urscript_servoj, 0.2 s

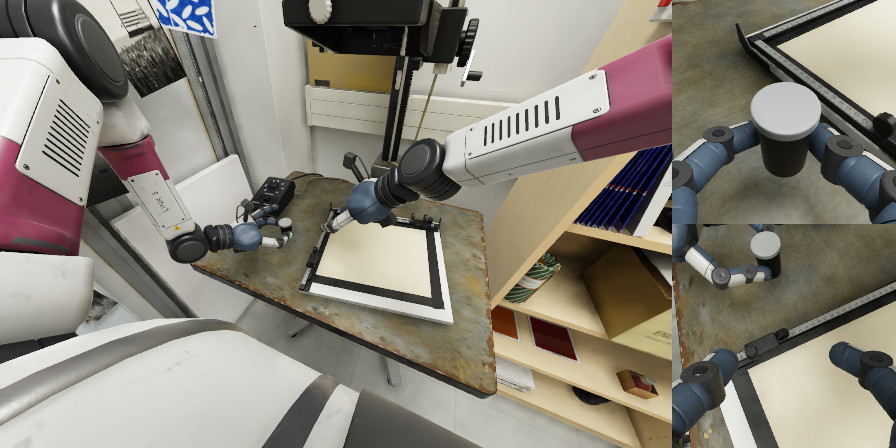R joints 132 -2 48 98 -2 -10 38, 501 187 188, 14 69 -71, 98 -20 0, 56, tips 0 -38 145, 23 103 129, 0 36 146, -23 103 129. L joints 132 35 -22 122 112 -68 -97, 512 353 80, 81 -44 -38, -50 -86 -8, 23, tips 0 22 144, 23 -79 145, 0 -19 146, -23 -79 145. Torso joints 220. Camera 144 34 510, 69 30 -66, 40 -92 0
servoj([2.3003, -0.0293, 0.8313, 1.7068, -0.0293, -0.1660, 0.6585]) # right
rq_move(142) # right
set_thumb([0.000, -0.038, 0.145]) # right
set_index([0.023, 0.103, 0.129]) # right
set_middle([0.000, 0.036, 0.146]) # right
set_ring([-0.023, 0.103, 0.129]) # right
servoj([2.2963, 0.6076, -0.3927, 2.1288, 1.9528, -1.1782, -1.7003]) # left
rq_move(208) # left
set_thumb([0.000, 0.022, 0.144]) # left
set_index([0.023, -0.079, 0.145]) # left
set_middle([0.000, -0.019, 0.146]) # left
set_ring([-0.023, -0.079, 0.145]) # left
set_torso([0.220])

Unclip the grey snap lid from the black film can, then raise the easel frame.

set_index([0.023, 0.102, 0.129]) # right
set_ring([-0.023, 0.102, 0.129]) # right
servoj([2.3222, 0.5490, -0.3384, 2.1962, 1.9622, -1.1560, -1.7380]) # left
rq_move(238) # left
set_thumb([0.000, -0.003, 0.133]) # left
set_middle([0.000, 0.017, 0.126]) # left
